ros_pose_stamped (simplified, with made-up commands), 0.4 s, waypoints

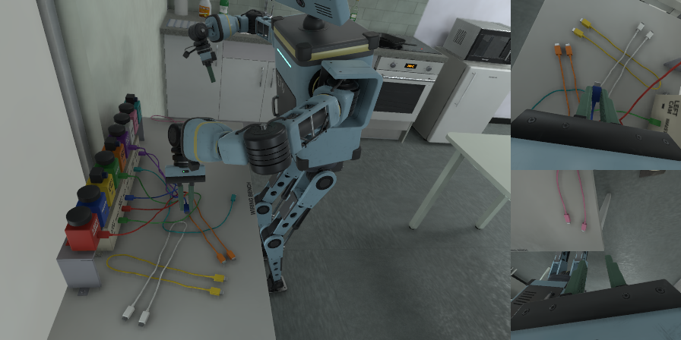R 312 -396 205, -32 27 -91, -6 -96 -27, 34. L 456 341 121, -1 50 -86, 100 3 1, 15. Base. Camera 471 1011 798, -23 -75 -62, -97 20 13
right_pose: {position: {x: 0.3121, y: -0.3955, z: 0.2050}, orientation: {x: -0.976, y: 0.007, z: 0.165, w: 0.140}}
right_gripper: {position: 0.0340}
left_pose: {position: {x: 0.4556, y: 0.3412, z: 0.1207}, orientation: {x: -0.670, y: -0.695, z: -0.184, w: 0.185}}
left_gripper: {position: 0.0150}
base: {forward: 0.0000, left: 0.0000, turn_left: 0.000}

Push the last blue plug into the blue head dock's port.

right_pose: {position: {x: 0.3121, y: -0.3955, z: 0.2051}, orientation: {x: -0.976, y: 0.007, z: 0.166, w: 0.139}}
left_pose: {position: {x: 0.4856, y: 0.3567, z: 0.1293}, orientation: {x: -0.812, y: -0.520, z: -0.228, w: 0.136}}
left_gripper: {position: 0.0000}
base: {forward: 0.0001, left: 0.0000, turn_left: 0.000}
